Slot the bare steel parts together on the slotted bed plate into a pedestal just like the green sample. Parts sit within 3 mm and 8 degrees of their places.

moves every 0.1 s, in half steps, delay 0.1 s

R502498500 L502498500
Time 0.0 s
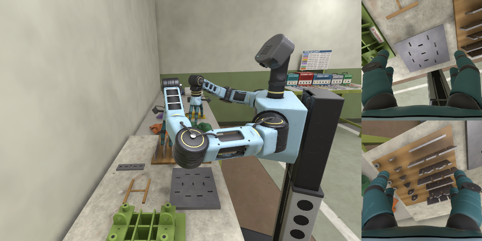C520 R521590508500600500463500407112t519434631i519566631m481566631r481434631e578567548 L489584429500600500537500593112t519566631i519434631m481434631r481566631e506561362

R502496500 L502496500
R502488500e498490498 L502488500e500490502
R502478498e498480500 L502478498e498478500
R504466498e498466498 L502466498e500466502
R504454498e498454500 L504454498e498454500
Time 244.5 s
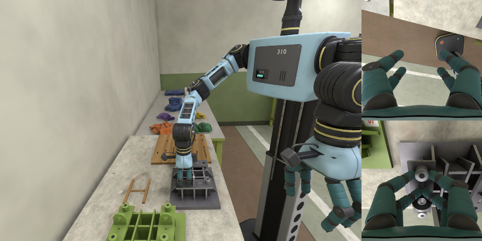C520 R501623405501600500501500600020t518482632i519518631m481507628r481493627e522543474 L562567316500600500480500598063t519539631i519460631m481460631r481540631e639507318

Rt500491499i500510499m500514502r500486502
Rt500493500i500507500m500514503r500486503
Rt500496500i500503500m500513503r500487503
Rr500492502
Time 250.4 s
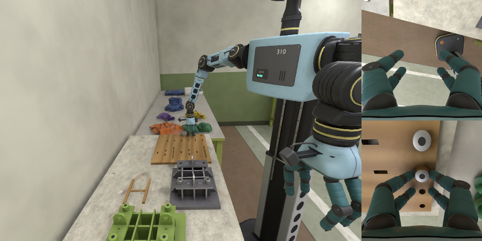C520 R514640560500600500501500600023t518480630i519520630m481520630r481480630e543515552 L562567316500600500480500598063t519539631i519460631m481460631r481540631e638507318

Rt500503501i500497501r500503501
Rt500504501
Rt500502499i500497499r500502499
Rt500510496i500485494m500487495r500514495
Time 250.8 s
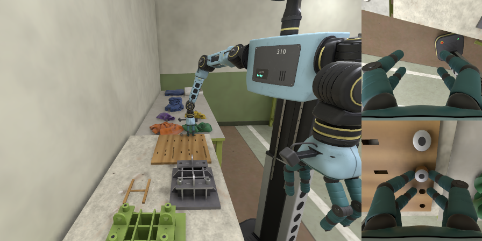C520 R514640560500600500501500600021t518482632i519519632m481517631r481483631e543515552 L562567316500600500480500598063t519539631i519460631m481460631r481540631e638507318

Rt500517492i500474487m500477488r500524488
Rt500519492i500472486m500475487r500525487
Rt500519492i500471486r500517491
Ri500472486m500485492r500514492
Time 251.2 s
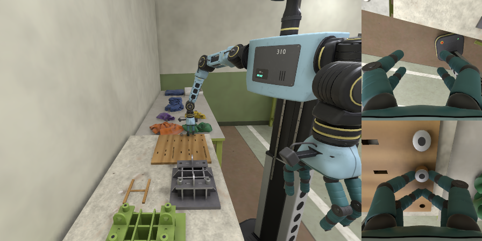C520 R514641560500600500501500600017t518484630i519517631m481505626r481495626e543515552 L562567316500600500480500598063t519539631i519460631m481460631r481540631e638507318

R502488500t500517493i500472487m500486493r500514493
R502470498i500473487r500513493
R504446488i500474488m500487494
R505424472t500516494m500488494r500512494
R506412442t500515494i500475489m500489494r500511494
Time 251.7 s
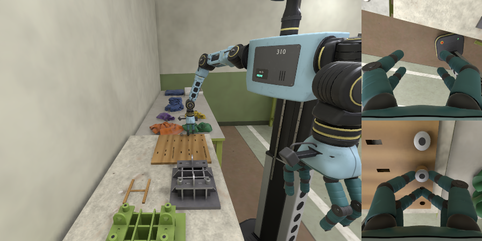C520 R514637559501600500501500600017t518484630i519517631m481505627r481495627e544512553 L562567316500600500480500598063t519539631i519460631m481460631r481540631e638507318

R508416410i500476489
R511430382t500514495i500477490m500490495r500510495
R512448364
R514462354m500491495r500509495
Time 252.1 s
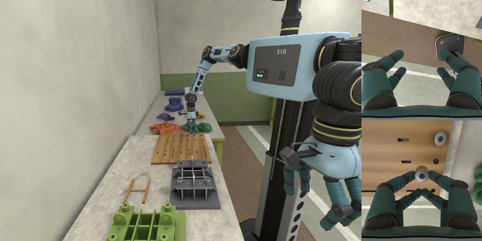C520 R515624548500600500501500600017t518484630i519517631m481506627r481494627e549501556 L562567316500600500480501598063t519539631i519460631m481460631r481540631e638507318

R514474350i500478490
R516480350
R518484349t500513495i500479491m500492496r500508496
R520484349
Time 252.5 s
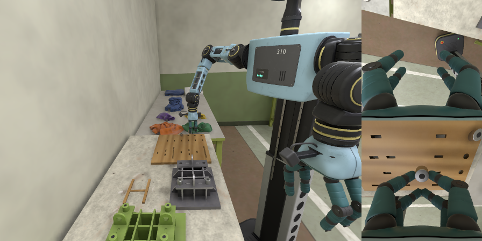C520 R517619524501600500501499600017t518484630i519517631m481506627r481494627e548502555 L562567316500600500480500598063t519539631i519460631m481460631r481540631e638507318

R522486349
R522484349
R524486349
R524484349e441576446
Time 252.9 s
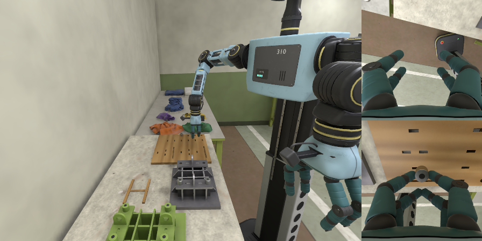C520 R520617500501600500501500600017t518484630i519517631m481506627r481494627e542511552 L562567316500600500480500598063t519539631i519460631m481460631r481540631e638507318

R526486351
R528484351498500502500
R530486351
R530490353
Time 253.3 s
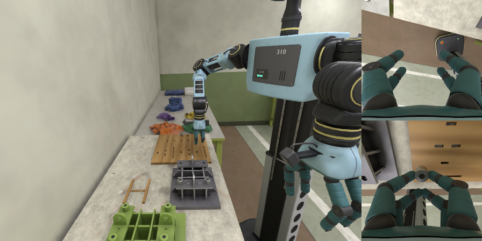C520 R524615476501600500501500600017t518484630i519517631m481506627r481494627e533523542 L562567316500600500480500598063t519539631i519460631m481460631r481540631e638507318

R532496359
R529502373
R525510391e471554399
R520518417
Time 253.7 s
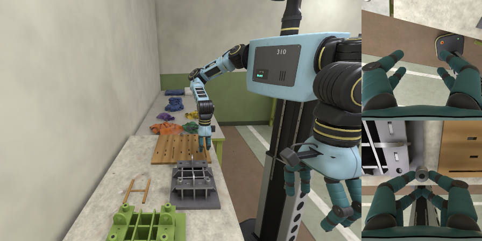C520 R528615453500600500501500600017t518484630i519517631m481506627r481494627e525536526 L562567316500600500480500598063t519539631i519460631m481460631r481540631e638507318

R515524446
R509522472
hold
hold
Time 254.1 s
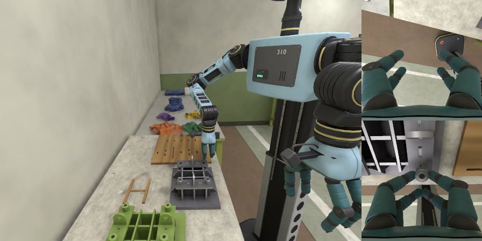C520 R530618442500600500501500600017t518484630i519517631m481506627r481494627e523542515 L562567315500600500480500598063t519539631i519460631m481460631r481540631e639507318

hold
hold
hold
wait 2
R500498504
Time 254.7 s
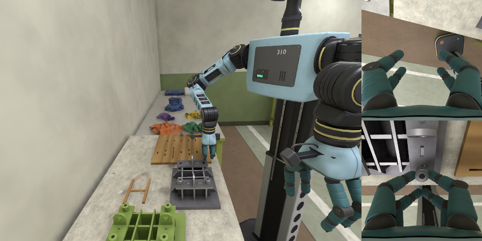C520 R530619442500600500501500600017t518484630i519517631m481506627r481494627e523542515 L562567316500600500480500598063t519539631i519460631m481460631r481540631e639507318

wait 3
R502500502
R500502502502500498500
R500504502504500496500
R500506502t500512496
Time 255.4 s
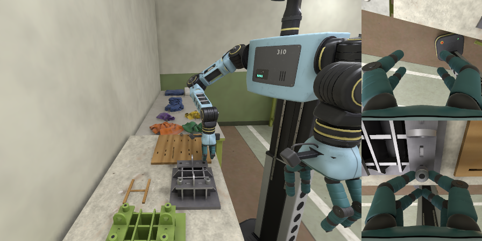C520 R530619442500600500501500600017t518484630i519517631m481506627r481494627e523542515 L562567316500600500480500598063t519539631i519460631m481460631r481540631e639507318

R500508502
R500512502
R502512504
R502512504
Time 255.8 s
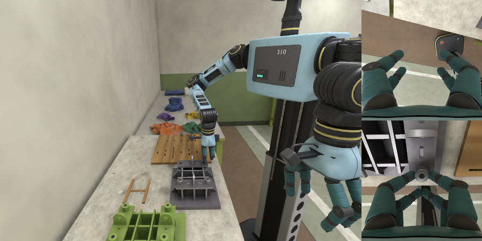C520 R530621442502600501501499600018t518483631i519517631m481506627r481494627e523543514 L562567316500600500480500598063t519539631i519460631m481460631r481540631e639507318

R502512502m500493497r500507497
R502514502
R500512502
R500508502
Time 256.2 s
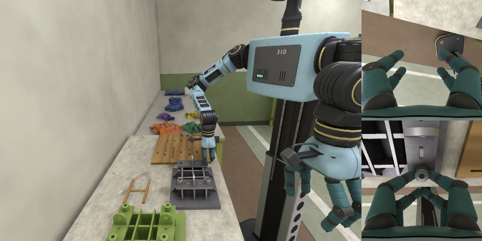C520 R530623442502600501501499600018t518483631i519517631m481506627r481494627e523543514 L562567316500600500480500598063t519539631i519460631m481460631r481540631e639507318

Rt500512496i500480492
R502502502m500494497r500507497
Rt500511496
Rr500506497
hold
R500500502
hold
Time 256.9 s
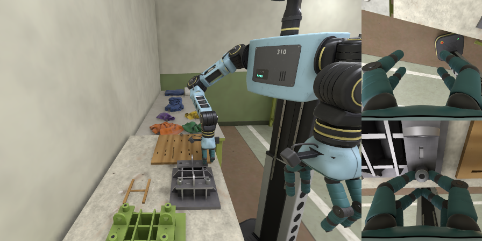C520 R530623442502600501501499600018t518483631i519517631m481506627r481494627e523544514 L562567316500600500480500598063t519539631i519460631m481460631r481540631e638507318

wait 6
Ri499481492
Rt500505499i500491497m500497499r500503499
Rt500499500i500501500m500501500r500499500
R502502502t500498500i500502500m500502500r500498500
Rt500496500i500504500m500504500r500496500
Rt500491500i500509500m500513502r500487502
Rt500491500m500515503r500485503
Rt500495500i500504500m500514503r500486503
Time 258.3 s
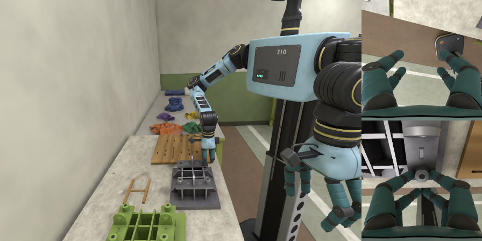C520 R530624442502600501501499600027t518478631i519522631m481511628r481489628e523544513 L562567316500600500480500598063t519539631i519460631m481460631r481540631e639507318

Rt500499500m500509502
Rm500505501r500495501
hold
Rm500502500r500498500
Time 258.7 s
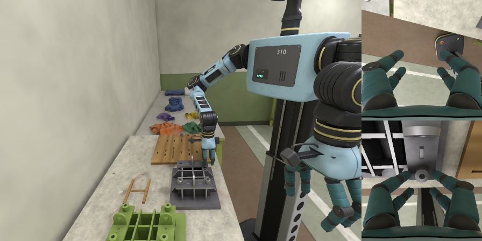C520 R530624442502600501501499600036t518474631i519526631m481524631r481476631e523544513 L562567316500600500480500598063t519539631i519460631m481460631r481540631e639507318

R500498502
R500488504
R500470504
R498450514
R495430528
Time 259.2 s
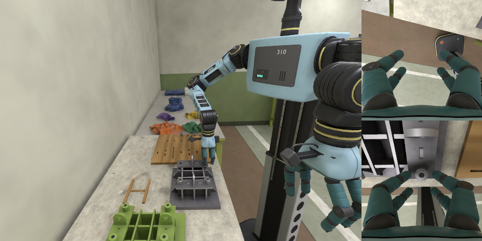C520 R530621442502600501501499600036t518474631i519526631m481526631r481474631e523543514 L562567316500600500480500598063t519539631i519460631m481460631r481540631e639507318

R488428556
R480434589
R473454617
R470474633
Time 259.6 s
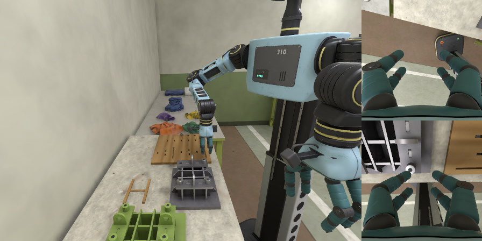C520 R528610451501600501501499600036t518474631i519526631m481526631r481474631e523537522 L562567315500600500480500598063t519539631i519460631m481460631r481540631e639507318

R468492639
R468502641
R468508641500500500500
R468512641
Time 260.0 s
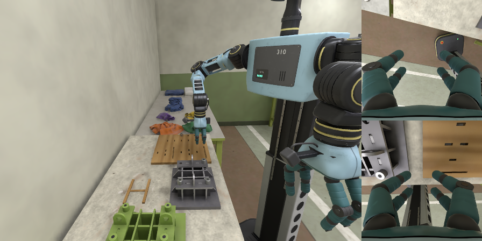C520 R523609472502600501501499600036t518474631i519526631m481526631r481474631e530525540 L562567316500600500480500598063t519539631i519460631m481460631r481540631e639507318

R468514639
R466514639500500502500
R468512641
R466512641
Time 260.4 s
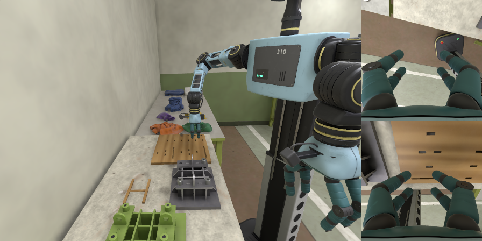C520 R517611494502600500501500600036t518474631i519526631m481526631r481474631e540513550 L562567316500600500480500598063t519539631i519460631m481460631r481540631e638507318

R468512641
R468514639
R468514641
R466514639
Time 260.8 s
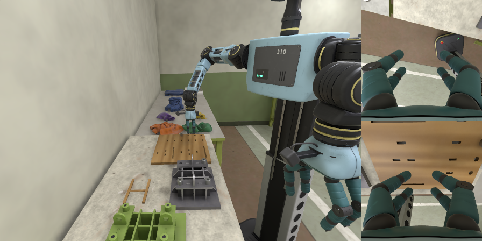C520 R512614516501600500501500600036t518474631i519526631m481526631r481474631e547504555 L562567316500600500480500598063t519539631i519460631m481460631r481540631e638507318

R466514639e520488509
R468518639e510498504
R468528637500500502500e498512500
R470542633e484526496
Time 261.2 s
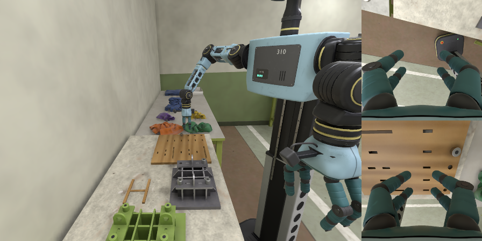C520 R507616538501600500502500600036t518474631i519526631m481526631r481474631e550501556 L562567316500600500480500598063t519539631i519460631m481460631r481540631e638507318

R473558617
R477578599
R484588570502498502500
R491590540
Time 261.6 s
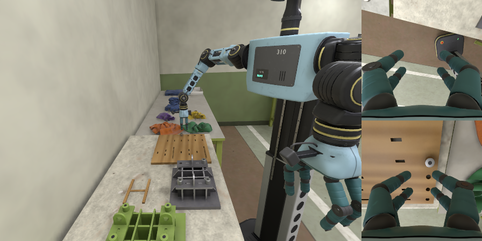C520 R502626557501600499502501600036t518474631i519526631m481526631r481474631e546507554 L562567316500600500480500598063t519539631i519460631m481460631r481540631e638507318

R498580518
R502564504
R506542500
hold
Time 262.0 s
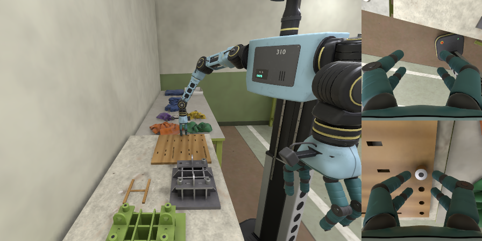C520 R501638560501600500501500600036t518474631i519526631m481526631r481474631e540518550 L562567316500600500480500598063t519539631i519460631m481460631r481540631e638507318

R504510500
hold
hold
hold
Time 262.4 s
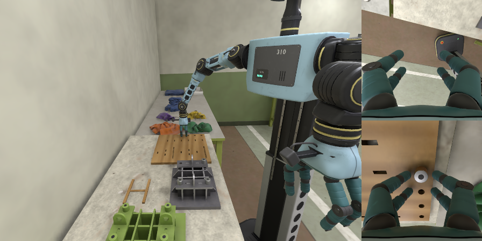C520 R502641560501600500501500600036t518474631i519526631m481526631r481474631e539520549 L562567316500600500480500598063t519539631i519460631m481460631r481540631e638507318

hold
hold
R502498498
hold
R502498498
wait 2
Rt500501500i500499500r500501500
Rt500511500i500489500m500489500r500511500
Rt500505499i500491498m500492498r500508498
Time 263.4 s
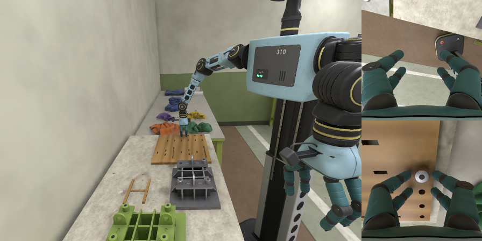C520 R502640560501600500501500600036t518474631i519526631m481526631r481474631e539520549 L562567316500600500480500598063t519539631i519460631m481460631r481540631e638507318

Rt500504500i500496500m500496500r500504500
Rt500504500i500496500m500496500r500504500
Rt500503501i500502501m500498501
Rt500499501m500497501
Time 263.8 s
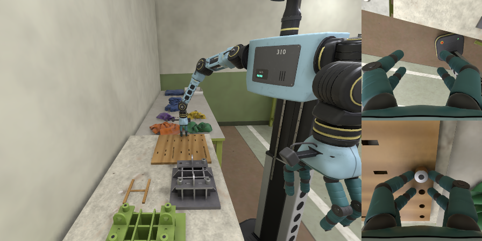C520 R502640560501600500501500600022t518480631i519519631m481519630r481481630e539520549 L562567316500600500480500598063t519539631i519460631m481460631r481540631e638507318

Rt500504498i500492497m500495498r500505498
Rt500512495i500480492m500483493r500516493
R502488500t500521491i500469485m500473486r500527486
R502470500t500521490i500469484m500475486r500525486
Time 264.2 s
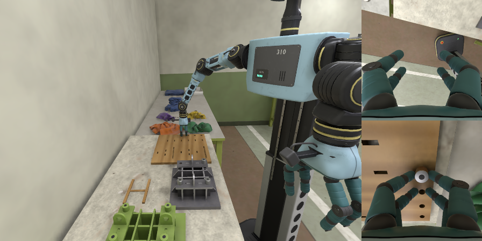C520 R502640560501600500501500600019t518482631i519518630m481512629r481488629e539520549 L562567316500600500480500598063t519539631i519460631m481460631r481540631e638507318

R502446490t500521491m500483490r500518490
R501422476t500519492i500471486m500484492r500516492
R503410448i500472486m500485492r500515492
R502410418t500518493i500473487m500486493r500514493
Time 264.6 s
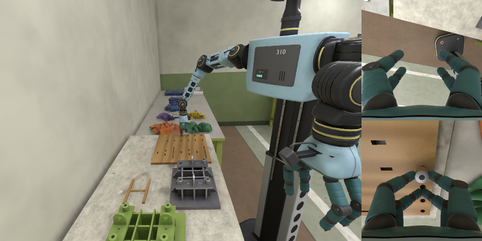C520 R502634559501600500501500600017t518484630i519517630m481506627r481495626e542514551 L562567316500600500480501598063t519539631i519460631m481460631r481540631e638507318

R501420392t500517494i500473488m500487493r500513493
R503434374t500516493i500474488m500488493r500512493
R500448364t500515494i500475489m500489494r500511494
R500458358t500514495i500477490m500490495r500510495
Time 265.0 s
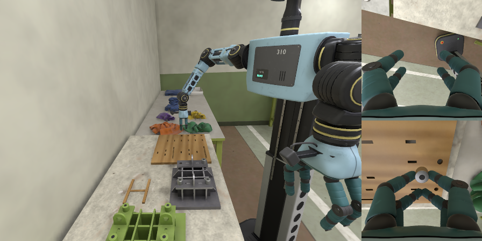C520 R502621544501600501501499600017t518484630i519517631m481506627r481495627e547505554 L562567316500600500480500598063t519539631i519460631m481460631r481540631e638507318

R500466356t500513495i500478491m500491496r500508496
R502470356i500479491m500492496
R502472356t500512495m500493496r500507496
R502470356t500512496i500480492r500507497
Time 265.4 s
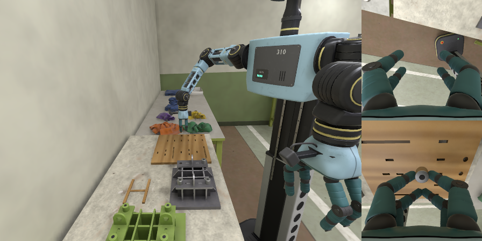C520 R501615521501600501501499600018t518484630i519518631m481506627r481495627e545506554 L562567316500600500480500598063t519539631i519460631m481460631r481540631e638507318

R502470356m500493497r500506497
R502470356
R502472356e445548453
R502472356t500511496i500481492m500494497e438548442
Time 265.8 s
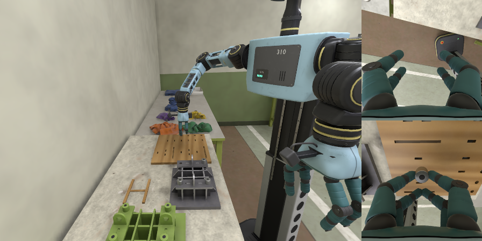C520 R501611498501600500501500600018t518483631i519518631m481506627r481494627e538513549 L562567316500600500480500598063t519539631i519460631m481460631r481540631e638507318

R502472356r500505497
R502472356i500482493m500495497
R504476356498500502500r500505498
R504484356
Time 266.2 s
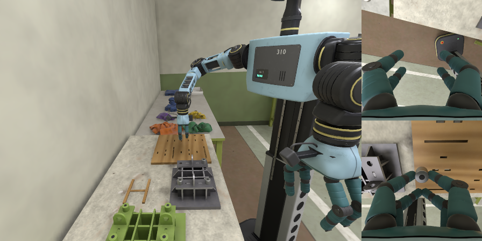C520 R501607475501600500501500600018t518483631i519518631m481506627r481494627e528521539 L562567316500600500480500598063t519539631i519460631m481460631r481540631e638507318

R502498360
R502518366
R503538390
R504558422
